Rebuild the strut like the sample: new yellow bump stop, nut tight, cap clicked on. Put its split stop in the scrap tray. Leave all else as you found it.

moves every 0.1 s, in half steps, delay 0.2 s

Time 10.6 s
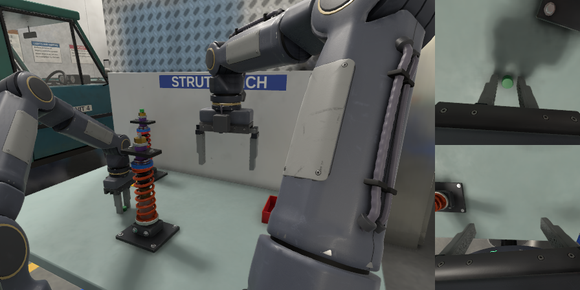C516 R507556390500600500595500468110e541489319 L420617448500600500473500404032e400516385

L500416498500510500500
L500394500500516500500
L500386498500520500500
L502384498500520500500
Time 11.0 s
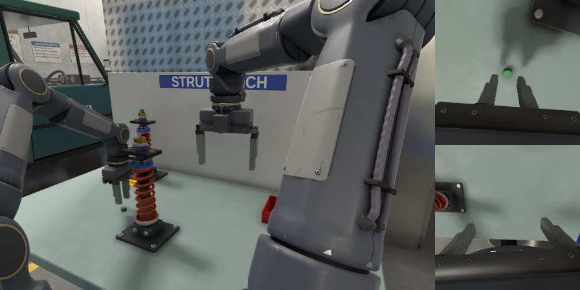C516 R507556390500600500595500468110e541489319 L420603448500600500468500405039e399509380

L502384498500518500500
L502384498500518500500
L502386496500520500500
L506386490500522500500
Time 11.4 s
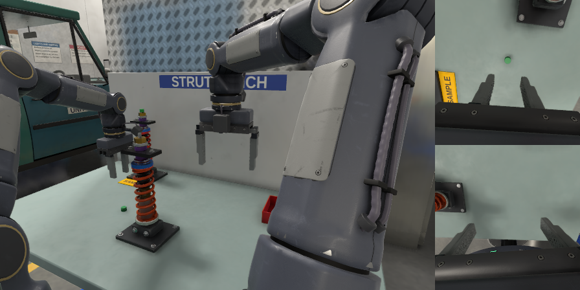C516 R507556390500600500595500468110e541489319 L421581448500600500457500410044e399504375

L514386482500522500500
L526394468500522502500
L538400456500524502500
L551420443500524500500
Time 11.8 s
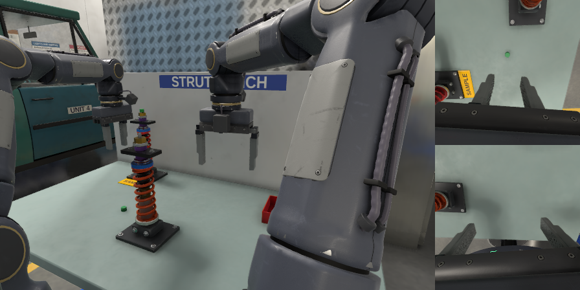C516 R507556390500600500595500468110e541489319 L423555446500600500442500419044e401498369

L561434431500526500500
L567454423500524500500
L573468417498522500500
L573480417498518500500
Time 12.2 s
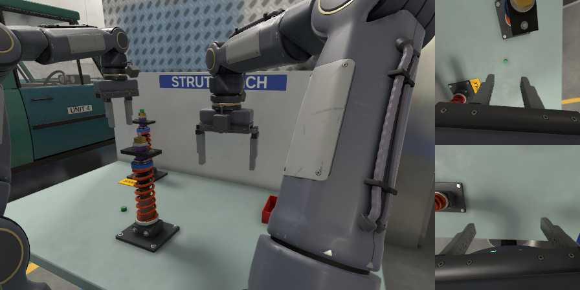C516 R507556390500600500595500468110e541489319 L434538433500600501428500431044e403491361

L567490425500516500500
L551508443500512500500
L530526462498508500500
L516542480
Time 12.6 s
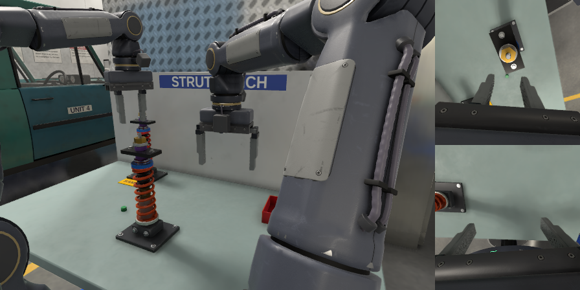C516 R507556389500600500595500468110e541489319 L448535417499600501419500441044e403488353

L506548492500502498500
L500542498
L498528500
L500514498
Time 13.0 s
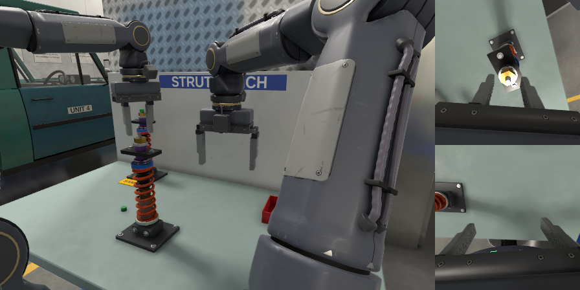C516 R507556390500600500595500468110e541489319 L451544414500600500417500444044e402487352

hold
hold
L500498498500500500460
L500498498500500500460
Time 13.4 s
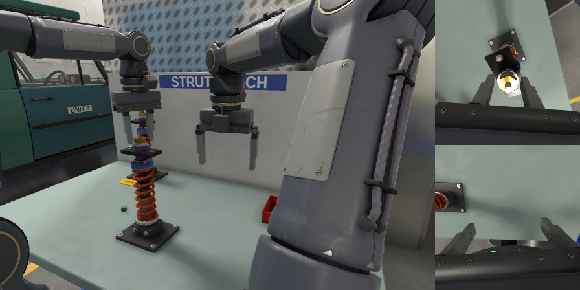C516 R507556390500600500595500468110e541489319 L451547414500600500417500444044e402487353

L500498498500500500460
L500498498500500500463
hold
hold
hold
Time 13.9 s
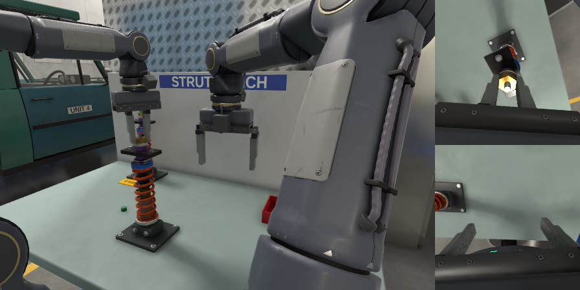C516 R507556389500600500595500468110e541489319 L451547414500600500417500444026e402488353

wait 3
L500498500502462500500
L500498500502424500500
L500498500502400500500
L500498500502392500500
L500498498500388500500
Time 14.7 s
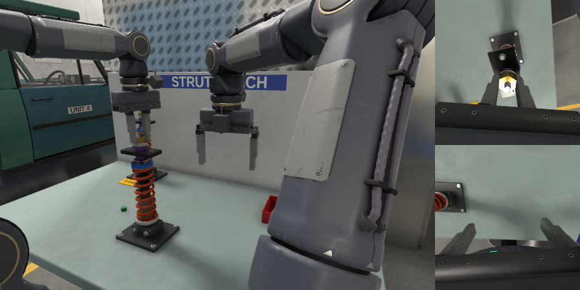C516 R507556390500600500595500468110e541489319 L451547414500600500443500418026e403487352

L500498498500386500500
L500498498500386500500
L500498498500386500500
L500498498500386500500
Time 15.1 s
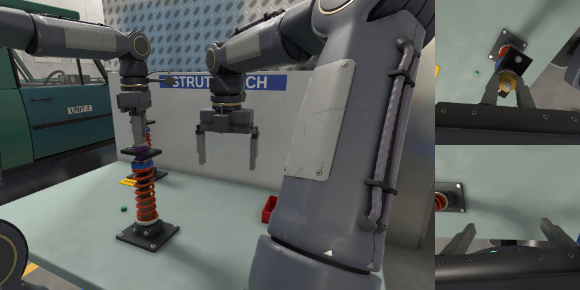C516 R507556390500600500595500468110e541489319 L451547414500600500521500402026e405486351

L500498498500388500500
L500498496500386500500e504500500
L500498496500386500500
L502498496500388500500
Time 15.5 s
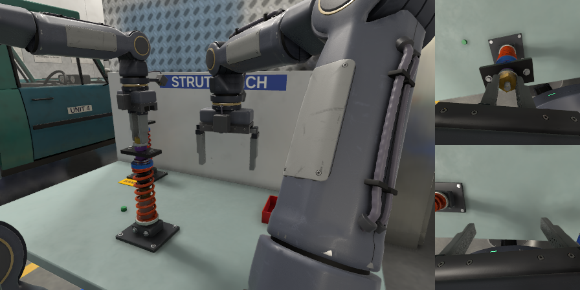C516 R507556390500600500595500468110e541489319 L451547414500600500587500450026e406485350

L502498496500386500500
L502498496500386500500
L502498496500386500500
L502498496500386500500
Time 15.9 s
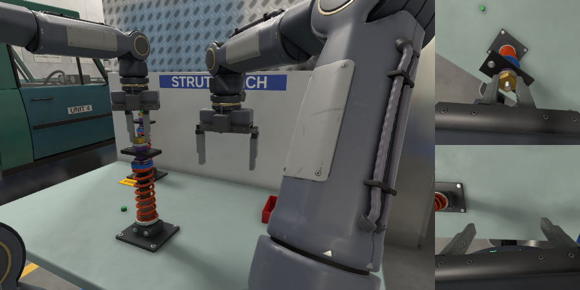C516 R507556390500600500595500468110e541489319 L451547414500600500595500530026e407485348

L502498496500386500500
L504498496500386500500
L504498498500388500500
L504498498500390500500
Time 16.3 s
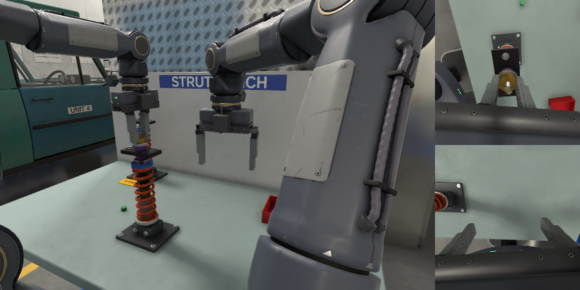C516 R507556390500600500595500468110e541489319 L451547414500600500541500591026e409484347

L504498498500388500500
L504498498500394500500
L504498498500408500512
L504498498500446500500
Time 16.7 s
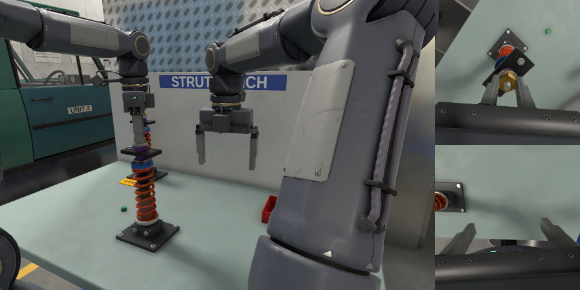C516 R507556390500600500595500468110e541490319 L451547414500600500462500592026e411483346

hold
hold
hold
hold
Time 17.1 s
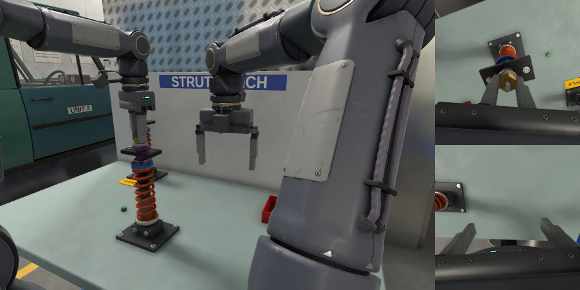C516 R507556390500600500595500468110e541490319 L451547414500600500433500575038e412483346

L498498498502506500500
L498498498502536500500
L500498498500570500500
L500498498498594500500
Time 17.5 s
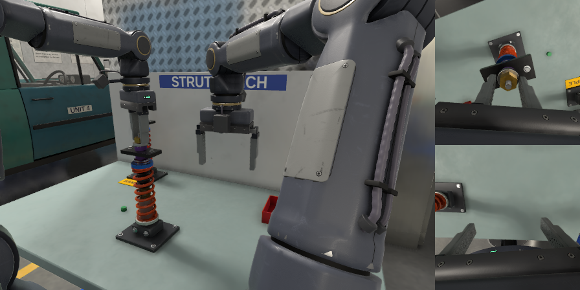C516 R507556390500600500595500468110e541490319 L451547414500600501437499578038e411483346

L500500498500608500500
L500500498500614500500
L500498498500614500500
L500498498500612500500
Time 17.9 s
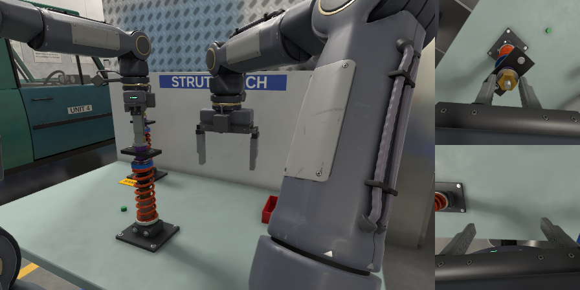C516 R507556390500600500595500468110e541490319 L451547414500600500503500600038e410484347

L500498498500612500500
L500498498500614500500
L500498498500614500500
L500500498500614500500
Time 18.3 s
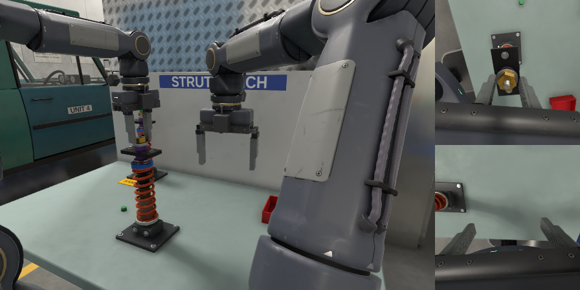C516 R507556390500600500595500468110e541490319 L451547414500600500576500565038e408484348

L500500498500614500500
L500498498500614500500
L500498498500612500500
L500498498500614500500
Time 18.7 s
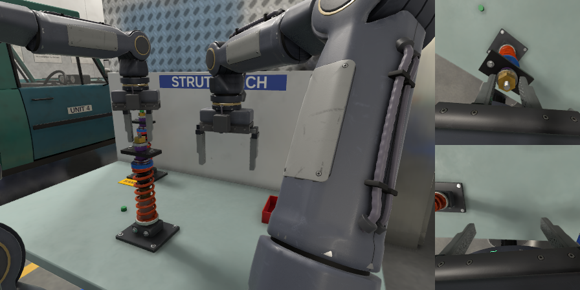C516 R507556390500600500595500468110e541490319 L451547414500600500600500497038e407485349

L500500496500616500500
L500498496502614500500
L500498498502612500500
L500498498500614500500
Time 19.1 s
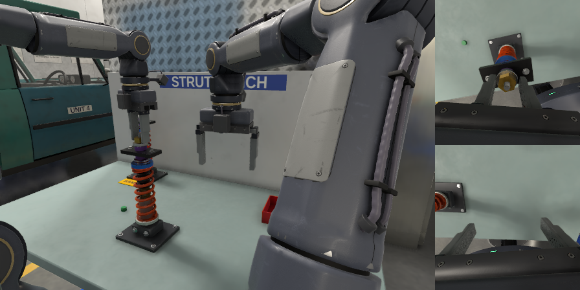C516 R507556390500600500595500468110e541490319 L451547414500600500558500418038e405486350

L500500498500612502500
L500498498500612500500
L500498498500612500500
L498498498500614500500
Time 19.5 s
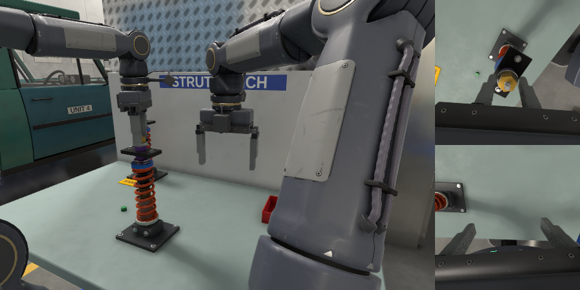C516 R507556390500600500595500468110e541490319 L451547414500600500478500402038e403487352

L500500498502614500500e486508512
L500500498500602500500
L500498498500588500500
L500498498500552500500
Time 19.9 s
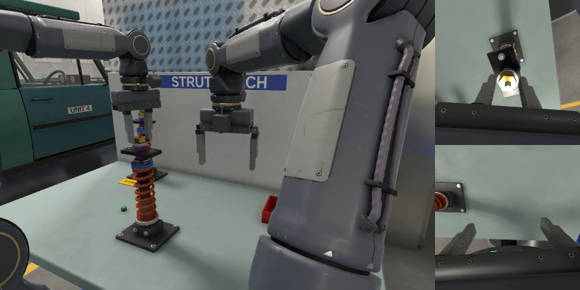C516 R507556390500600500595500468110e541489319 L451547414500600500413500450038e401488354

L500498498502520500500
hold
L500498498500500500462
hold
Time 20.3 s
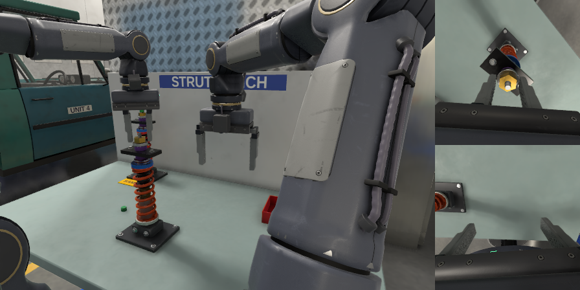C516 R507556390500600500595500468110e541489319 L451547414500600500402500480038e400488354

hold
hold
hold
hold
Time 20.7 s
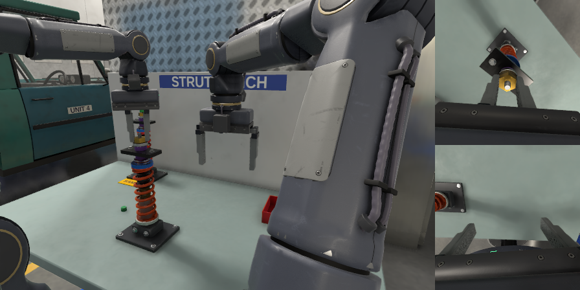C516 R507556390500600500595500468110e541489319 L451547414500600500402500480026e400489354

L502500498500468500500
L502500498500434500500
L502500498500408500500
L502500498500394500500
L502500498502386500500
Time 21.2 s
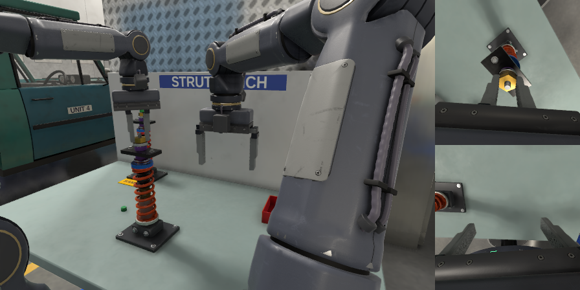C516 R507556390500600500595500468110e541489319 L451547414500600500413500451026e401488353

L502500498502386500500
L502500498500386500500
L502498498500384500500
L502498498502384500500
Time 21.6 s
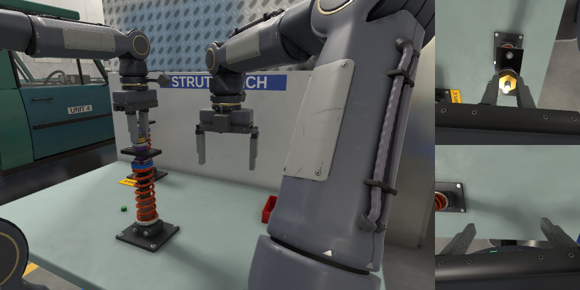C516 R507556390500600500595500468110e541489319 L451547414500600500476500403026e403487352

L502498498502386500500
L502498498500386500500
L502498498500386500500
L502498498500386500500
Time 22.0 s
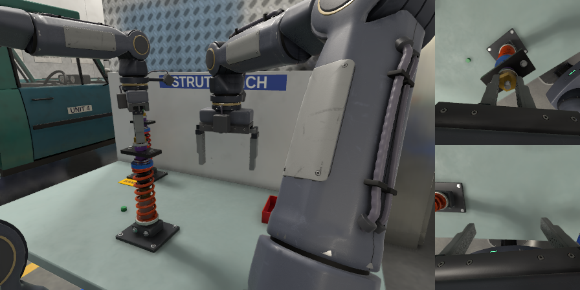C516 R507556390500600500595500468110e541489319 L451547414500600500556500417026e405486350

L502498498500384500500
L502498498500386500500
L502498498500388500500
L502498498500386500500
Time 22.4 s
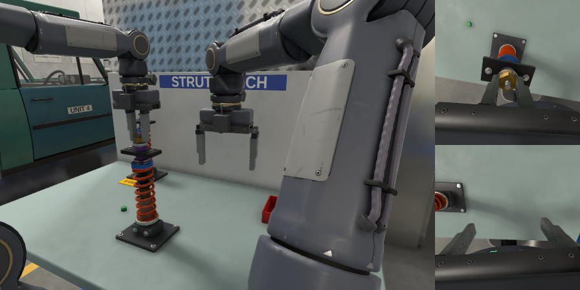C516 R507556390500600500595500468110e541489319 L451547414500600500599500487026e406485349

L502498498500386500500
L502498498500386500500
L502498498500388500500
L502498498500384500500
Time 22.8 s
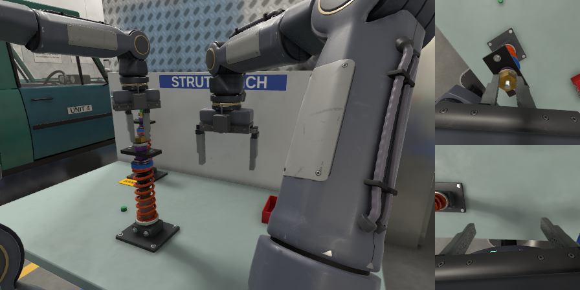C516 R507556390500600500595500468110e541489319 L451547414500600500577500564026e408484348

L502498498500386500500
L502498498500386500500
L502498498500386500500
L502498498500400500500
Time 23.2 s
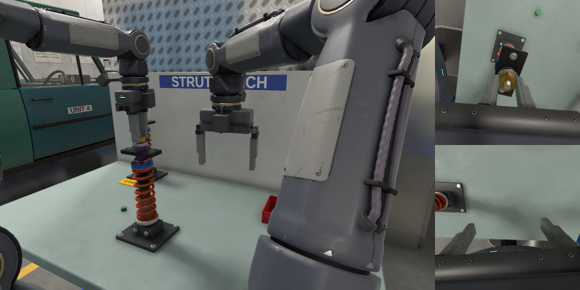C516 R507556390500600500595500468110e541489319 L451546414500600500505500600026e410484347

L502498498500420500512
L502500498500452500500
hold
L500498498500498500500
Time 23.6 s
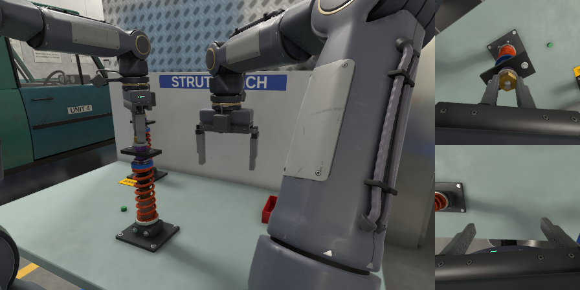C516 R507556390500600500595500468110e541489319 L451546414500600500442500581026e412483346

L498498496500506500500
L498498496500536500500
L500498498500570500500
L500498498500596500500
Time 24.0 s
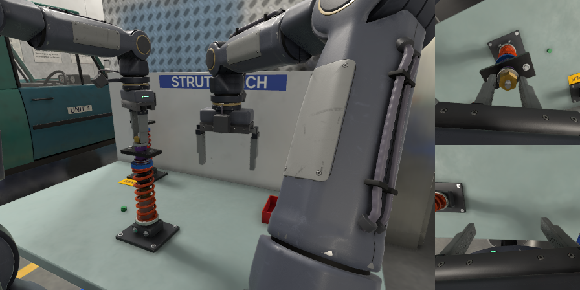C516 R507556390500600500595500468110e541489319 L451547414500600500443500582038e411483346

L500500498500608500500
L500498498500612500500
L500498498500612500500
L500498498500612500500
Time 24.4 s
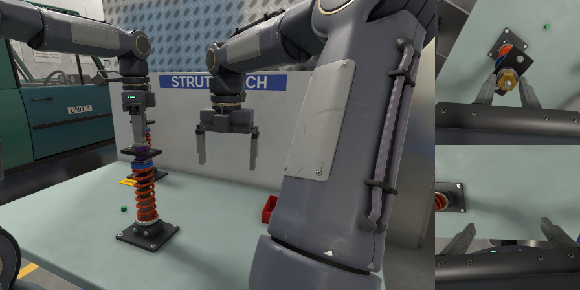C516 R507556390500600500595500468110e541489319 L451547414500600500500500600038e410484347

L500500498500616500500
L500498498500614500500
L500498498500614500500
L500498498500612500500
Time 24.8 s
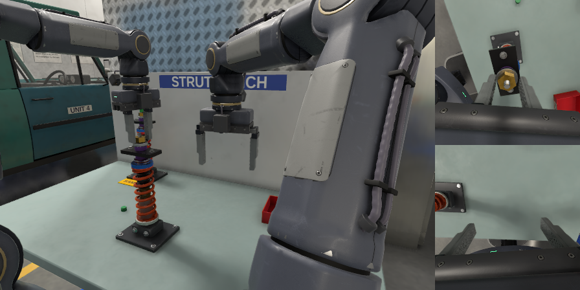C516 R507556390500600500595500468110e541489319 L451547414500600500574500567038e409484348

L500500498500612500500
L500500498500614500500
L500498496500616500500
L498498498500612500500
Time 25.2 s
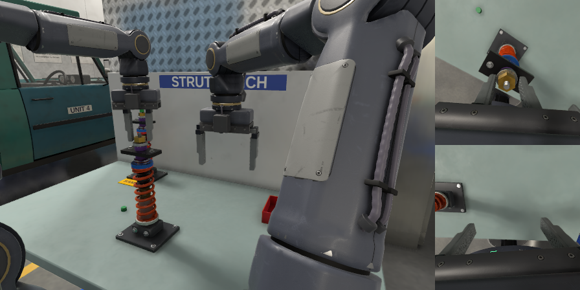C516 R507556390500600500595500468110e541489319 L451547414500600500598500480038e406485349

L500498498500614500500
L500500498502612500500
L500498498502614500500
L500498498500614500500
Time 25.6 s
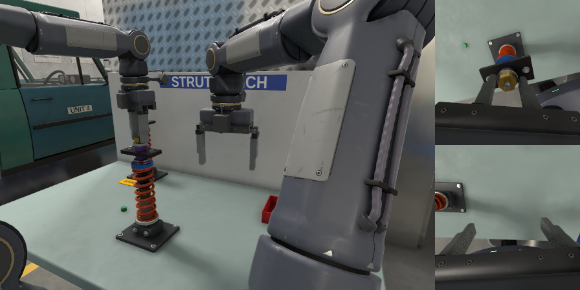C516 R507556390500600500595500468110e541489319 L451546414500600500551500414038e405486350

L502498498500614500500e488508514
L500500498500616500500
L498500498500616500500
L500498496500614500500
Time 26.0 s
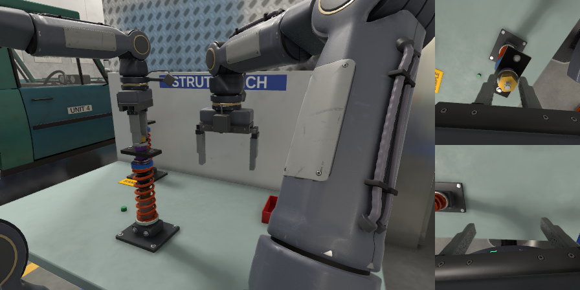C516 R507556390500600500595500468110e541489319 L451546414500600500471500404038e402487352

L500498498502612500500
L500498498502604500500
L500500498500590500500
L500500498500552500500
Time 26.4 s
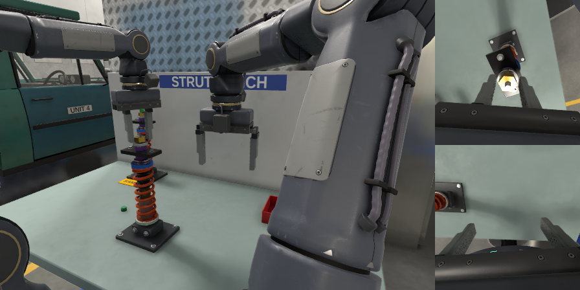C516 R507556390500600500595500468110e541489319 L451546414500600500410500456038e401488353

L500498498
hold
L500498496500500500462
hold
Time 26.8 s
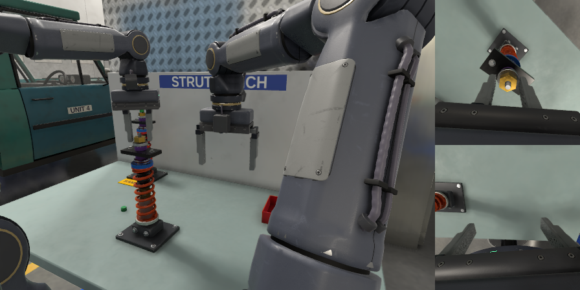C516 R507556390500600500595500468110e541489319 L451546414500600500401500487038e400488354

hold
hold
hold
hold
